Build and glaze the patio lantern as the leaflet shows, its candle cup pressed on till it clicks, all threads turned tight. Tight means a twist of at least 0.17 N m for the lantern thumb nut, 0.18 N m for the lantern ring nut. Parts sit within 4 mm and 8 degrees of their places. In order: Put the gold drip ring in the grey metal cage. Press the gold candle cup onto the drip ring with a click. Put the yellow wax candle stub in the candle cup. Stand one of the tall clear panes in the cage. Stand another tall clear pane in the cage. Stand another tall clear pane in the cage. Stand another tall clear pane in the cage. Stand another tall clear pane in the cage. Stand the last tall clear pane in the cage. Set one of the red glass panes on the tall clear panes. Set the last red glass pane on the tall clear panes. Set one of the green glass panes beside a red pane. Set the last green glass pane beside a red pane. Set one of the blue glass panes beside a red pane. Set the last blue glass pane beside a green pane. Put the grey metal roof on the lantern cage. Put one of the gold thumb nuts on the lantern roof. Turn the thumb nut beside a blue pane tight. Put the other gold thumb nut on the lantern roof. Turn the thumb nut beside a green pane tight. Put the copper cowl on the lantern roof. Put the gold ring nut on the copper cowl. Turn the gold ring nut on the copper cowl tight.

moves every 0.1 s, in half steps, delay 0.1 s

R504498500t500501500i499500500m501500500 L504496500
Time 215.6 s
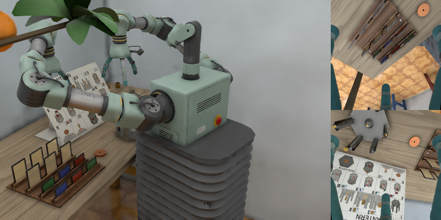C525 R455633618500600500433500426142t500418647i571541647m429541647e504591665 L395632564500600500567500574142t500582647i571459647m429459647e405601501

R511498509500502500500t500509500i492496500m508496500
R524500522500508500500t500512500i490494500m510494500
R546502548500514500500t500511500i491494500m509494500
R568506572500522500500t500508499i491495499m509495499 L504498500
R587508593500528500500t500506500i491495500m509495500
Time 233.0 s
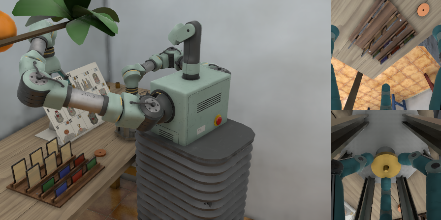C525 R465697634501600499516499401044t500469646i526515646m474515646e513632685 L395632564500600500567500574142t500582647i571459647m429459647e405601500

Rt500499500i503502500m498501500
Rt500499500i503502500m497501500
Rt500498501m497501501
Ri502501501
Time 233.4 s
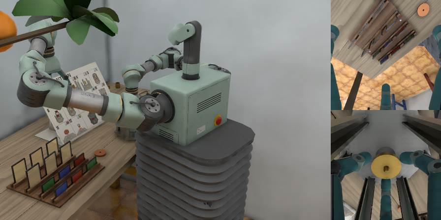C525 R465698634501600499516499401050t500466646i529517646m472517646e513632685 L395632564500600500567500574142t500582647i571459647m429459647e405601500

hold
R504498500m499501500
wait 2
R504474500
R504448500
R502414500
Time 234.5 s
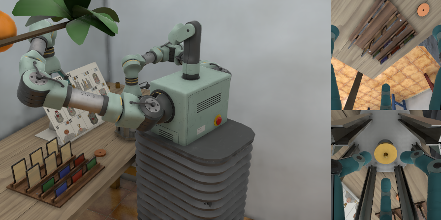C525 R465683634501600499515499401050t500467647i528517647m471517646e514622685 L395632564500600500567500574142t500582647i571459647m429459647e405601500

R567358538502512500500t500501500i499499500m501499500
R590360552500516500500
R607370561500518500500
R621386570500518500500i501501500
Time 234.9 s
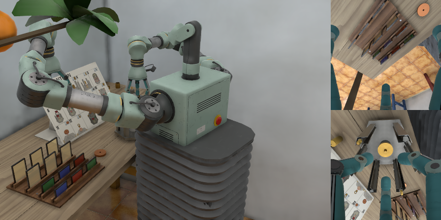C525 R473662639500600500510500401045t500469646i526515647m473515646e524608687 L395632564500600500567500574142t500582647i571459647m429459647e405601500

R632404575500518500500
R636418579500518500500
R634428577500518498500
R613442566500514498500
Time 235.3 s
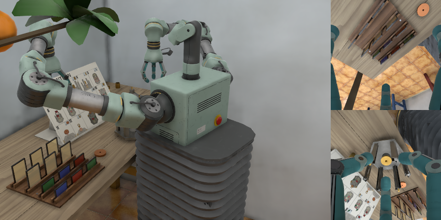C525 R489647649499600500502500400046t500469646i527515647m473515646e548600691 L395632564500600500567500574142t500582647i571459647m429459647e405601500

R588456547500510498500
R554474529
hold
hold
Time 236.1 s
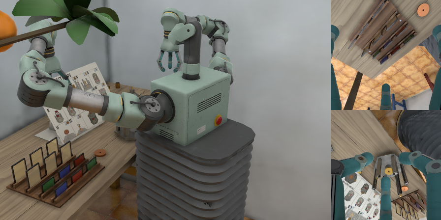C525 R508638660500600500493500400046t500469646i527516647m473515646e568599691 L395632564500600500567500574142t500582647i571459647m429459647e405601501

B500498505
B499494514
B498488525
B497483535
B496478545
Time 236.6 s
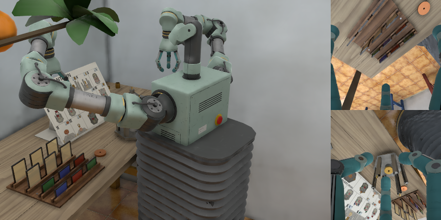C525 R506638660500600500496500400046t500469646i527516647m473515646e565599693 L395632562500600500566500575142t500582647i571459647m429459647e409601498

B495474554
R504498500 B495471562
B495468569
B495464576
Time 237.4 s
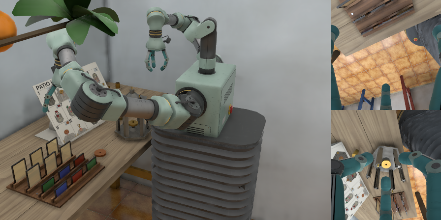C525 R490638663500600500532500405046t500469646i527516647m473515646e533599714 L422632531500600500534500594142t500582647i571459647m429459647e456601476

B495458589
B494459587
B494460584
B495462580
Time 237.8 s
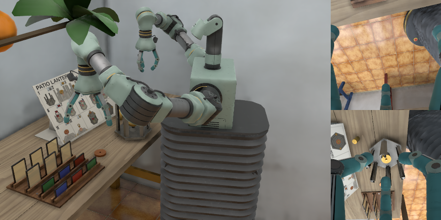C525 R479638661500600500552500414046t500469646i527516647m473515646e507599721 L441632518500600500513500599142t500582647i571459647m429459647e490601472

B495464575
B495468569
B495471561
B497475552
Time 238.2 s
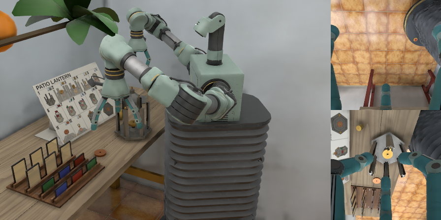C525 R469638658500600500571500429046t500469646i527516647m473515646e485599723 L466632510500600500489500599142t500582647i571459647m429459647e521601475

B497479543
B497485534
B498490523
B499495512
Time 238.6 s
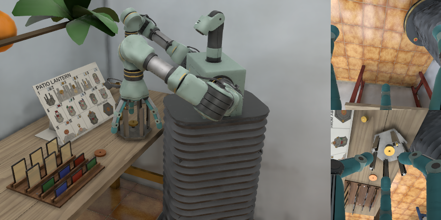C525 R463638655500600500579500439046t500469646i527516647m473515646e471599721 L479632507500600500476500597142t500582647i571459647m429459647e538601480

hold
hold
hold
hold
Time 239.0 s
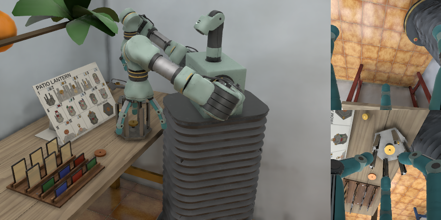C525 R462638654500600500580500440046t500469646i527516647m473515646e469599720 L482632507500600500474500597142t500582647i571459647m429459647e541601481

hold
R492498519500494500500
R477498540500486500500
R454502576500474500500
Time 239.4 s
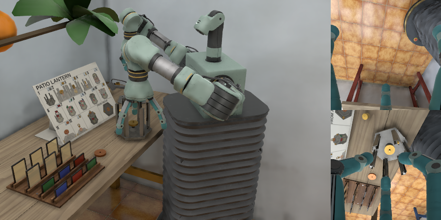C525 R462638654500600500581500441046t500469646i527516647m473515646e469599721 L482632507500600500474500597142t500582647i571459647m429459647e541601481

R433508607500462500500
R417512634500454500500
R410516647500448500500
R405518653500446500500
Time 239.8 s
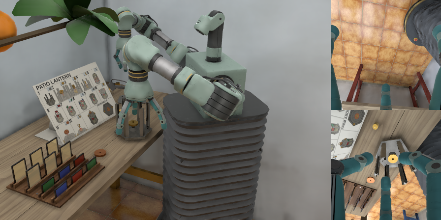C525 R455638664500600500588500452046t500469646i527516647m473515646e476602730 L482632506500600500474500597142t500582647i571459647m429459647e541601481

R405518653500444502500
R405518653502444502500
R405518653502444502500
R405518655502446502500
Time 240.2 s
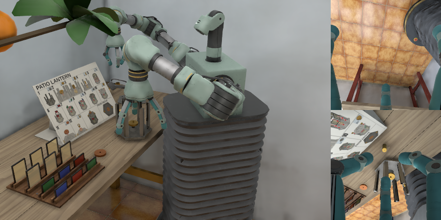C525 R439642690501600499598499482046t500469646i527516647m473515646e484606739 L482632507500600500474500597142t500582647i571459647m429459647e541601481

R405518655502446502500
R409522655502444502500
R415528658502442502500
R433540659502440502500
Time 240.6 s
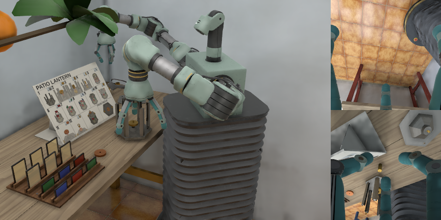C525 R426644711501600499600499507046t500469646i527516647m473515646e486607740 L482632507500600500474500597142t500582647i571459647m429459647e541601481

R451556658502440502500
R477574657502440502500
R500588650502440502500
R522600644502442502500e512568529
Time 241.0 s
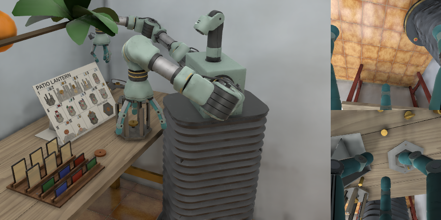C525 R415653738501600499591500541046t500469646i527516647m473515646e484608739 L481632507500600500474500597142t500582647i571459647m429459647e541601481

R535606639502442502500e520568530
R543610636502444502500
R545612632502446502500
R544608620502448502500
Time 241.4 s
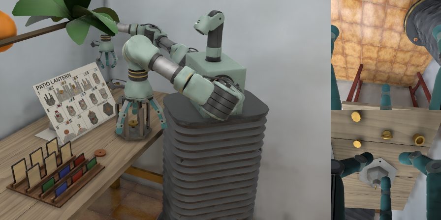C525 R418669761501600499574500567046t500469646i527516647m473515646e486618744 L482632507500600500474500597142t500582647i571459647m429459647e541601481

R541600608502454500500
R535588581502466498500
R528578554502478496500
R520568528502490494500
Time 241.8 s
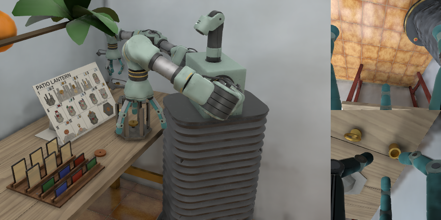C525 R425686778501600500555500584046t500469646i527516647m473515646e486626745 L482632507500600500474500597142t500582647i571459647m429459647e541601481

R515558511502496494500
R512538505
R508520501502500498500
hold
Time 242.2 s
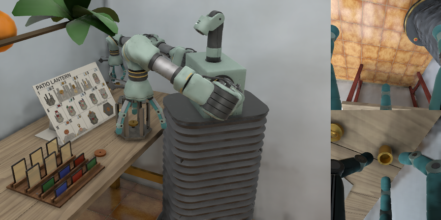C525 R427696782504600501551497586046t500469646i527516647m473515646e484630744 L481632507500600500474500597142t500582647i571459647m429459647e541601481

hold
hold
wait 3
R504494494
hold
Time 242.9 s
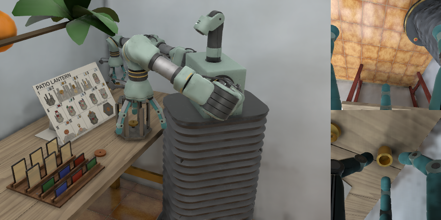C525 R427698782504600501551497586046t500469646i527516647m473515646e484631744 L482632507500600500474500597142t500582647i571459647m429459647e541601481

R504494494
hold
hold
hold
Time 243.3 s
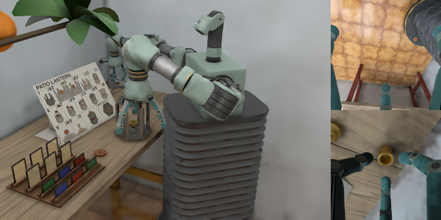C525 R427697782504600501551497586046t500469646i527516647m473515646e485630745 L482632507500600500474500597142t500582647i571459647m429459647e541601481

R502506496
R504518494
R504530494
R504536496t500504500i497498500m503498500
R504536498t500512500i490494500m510495500
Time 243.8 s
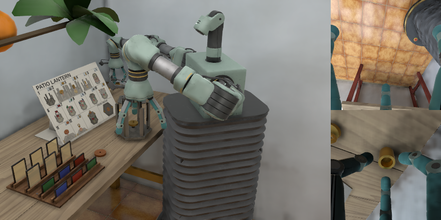C525 R428701781504600501551497586046t500469646i527516647m473515646e485631745 L482632507500600500474500597142t500582647i571459647m429459647e541601481

R504530498i490494500m510495500
R504520498t500505500i493496500m507496500
Rt500508496i488493494m511493495
Rt500518490i477487485m522487486
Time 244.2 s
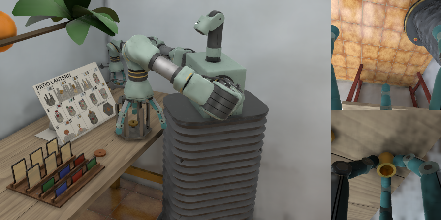C525 R428705781504600501551497586027t500479647i519511647m481511647e485634744 L481632507500600500474500597142t500582647i571459647m429459647e541601481

Rt500524487i471483479m528484480
Rt500522488i473484482m527485482
Rt500523487i472483480m528484480
hold
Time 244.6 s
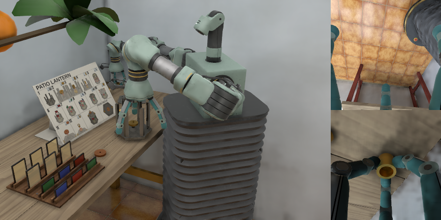C525 R428706781504600501551497586022t500482645i517510645m483510645e485634744 L482632507500600500474500597142t500582647i571459647m429459647e541601481

Rm528484480
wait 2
R496476496
R489452493
R487410489500500504500
R487376485497500508500
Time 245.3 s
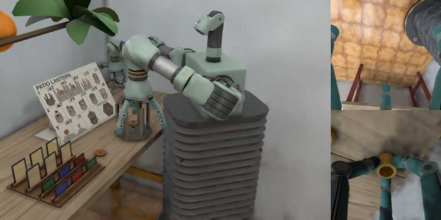C525 R427704781504600501551497586022t500482645i517510645m483510645e484633744 L482632507500600500474500597142t500582647i571459647m429459647e541601481

R487354461497502508500
R485350435498504506500t500526485i468481476m531482476
R478356406500508504500t500529482i465479471m535480472
R473364391500510502500t500531479i462478466m537478467
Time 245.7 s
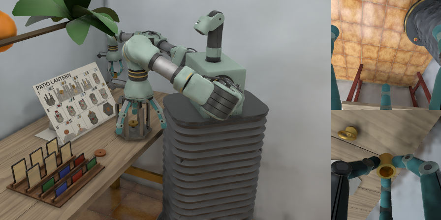C525 R424685777501600500552500586022t500482645i517510645m483510645e487625746 L482632507500600500474500597142t500582647i571459647m429459647e541601481

R470370381500510500500
R468372379500510500500t500531479
R470372377500510498500
R470372377500510500500
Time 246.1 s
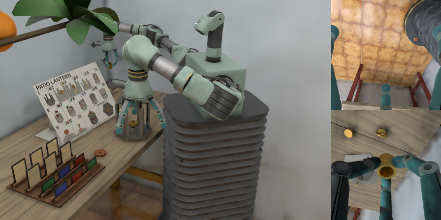C525 R419665760500600500556500583021t500482645i517510645m483510645e487617744 L481632507500600500474500597142t500582647i571459647m429459647e541601481

R476376372500510500500
R483386364500510500500
R502404354500510500500
R521426345500510500500
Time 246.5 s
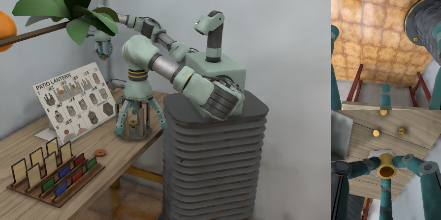C525 R414646741500600500560500580021t500482645i517510645m483510645e483607738 L481632507500600500474500597142t500582647i571459647m429459647e541601481

R543456341500510500500
R563482341498512500500
R577504344498512500500
R585518348498510500500
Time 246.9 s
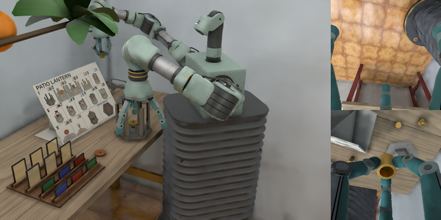C525 R418637716500600501565500576021t500482645i517510645m483510645e482602736 L482632507500600500474500597142t500582647i571459647m429459647e541601481

R589526351498510498500
R589528351498510498500
R589530349498510498500
R589530349498510500500
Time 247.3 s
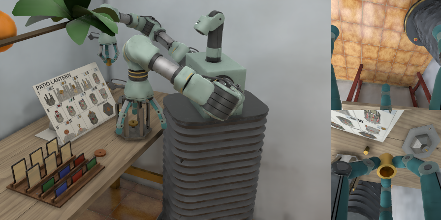C525 R431641693500600501569500573021t500482645i517510645m483510645e481605736 L482632507500600500474500597142t500582647i571459647m429459647e541601481

R591530347498510500500e444506451
R591530349498510500500
R591530349498510500500
R589530349498510498500
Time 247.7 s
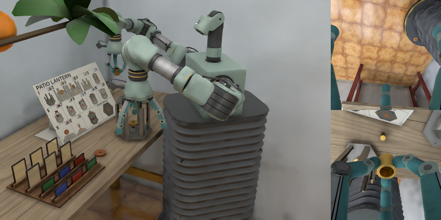C525 R444645669499600501573500569021t500482645i517510645m483510645e473606730 L482632507500600500474500597142t500582647i571459647m429459647e541601481

R589530349498510498500
R584530354496508498500
R572536376496508498500
R558542404
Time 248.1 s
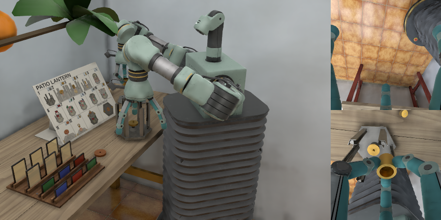C525 R457650646500600501576499565021t500482645i517510645m483510645e461606714 L482632507500600500474500597142t500582647i571459647m429459647e541601481

R537548441
R521550470498502500500
R509538489
hold
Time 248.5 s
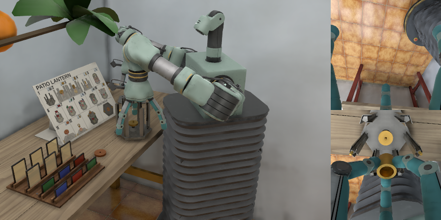C525 R464657634500600500578500563021t500482645i517510645m483510645e454610702 L482632506500600500474500597142t500582647i571459647m429459647e541601481

hold
hold
hold
hold
hold
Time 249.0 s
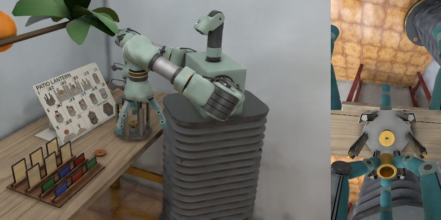C525 R465660633500600500578500563021t500482645i517510645m483510645e453612701 L482632507500600500474500597142t500582647i571459647m429459647e541601481

R502498504
R502498506
hold
R502498506
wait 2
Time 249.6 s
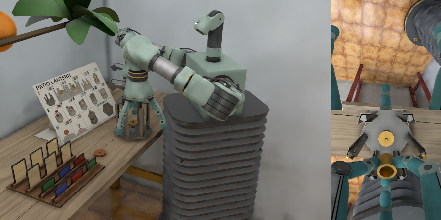C525 R465660634500600500578500563021t500482645i517510645m483510645e453613702 L482632507500600500474500597142t500582647i571459647m429459647e541601481

hold
R502516502500500496500
R502538502502500494500
R502568502
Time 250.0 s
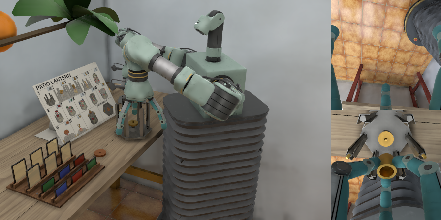C525 R465661634501600500578499563021t500482645i517510645m483510645e453613702 L482632507500600500474500597142t500582647i571459647m429459647e541601481

R500590502500500496500
R500604500
R502608502
R504598502
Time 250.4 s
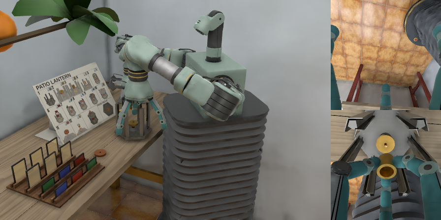C525 R464675634503600501578497563021t500482645i517510645m483510645e452621702 L482632507500600500474500597142t500582647i571459647m429459647e541601481

R504580502
R502552502
hold
hold
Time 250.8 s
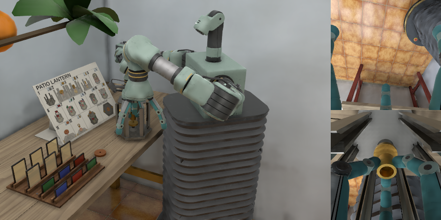C525 R464688634503600501578497563021t500482645i517510645m483510645e451630703 L482632507500600500474500597142t500582647i571459647m429459647e541601481

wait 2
R502500500
R502504498
R502508498
R502510500
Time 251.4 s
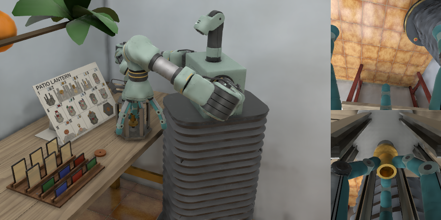C525 R464689634503600500578497563021t500482645i517510645m483510645e451631703 L482632507500600500474500597142t500582647i571459647m429459647e541601481

R502510502
R502510502
hold
hold
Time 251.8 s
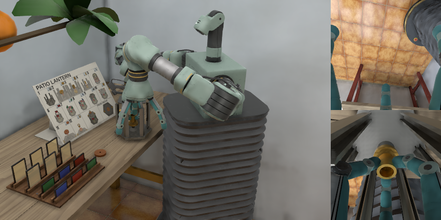C525 R464690634503600501578497563021t500482644i517510645m484510645e451632703 L482632507500600500474500597142t500582647i571459647m429459647e541601481

hold
R502510502t500530480i462477466m536477467
R502516502
R502522502
